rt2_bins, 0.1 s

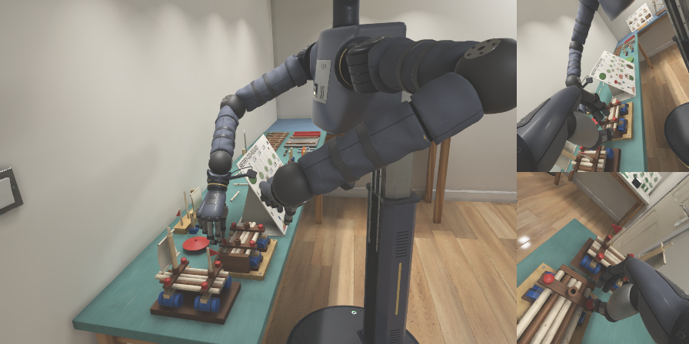R 450 75 111, 0 -2 -100, 39 92 -2, 18, tips 15 31 124, 23 64 125, 6 64 125, -10 40 66, -22 39 60. L 294 282 268, 0 -39 -92, 1 92 -39, 20, tips 15 -29 125, 23 -64 125, 7 -65 125, -10 -40 66, -21 -39 60. Base. Camera 429 975 620, -11 -94 -33, -99 14 -7

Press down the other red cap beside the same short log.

0 131 119 140 128 130 117 211 128 129 128 128 127 128 128 127 128 128 128 128 128 128 128 128 128 128 128 128 128 201 128 128 128 128 128 128 128 128 128 128 128 128 128 128 128 128 128 128
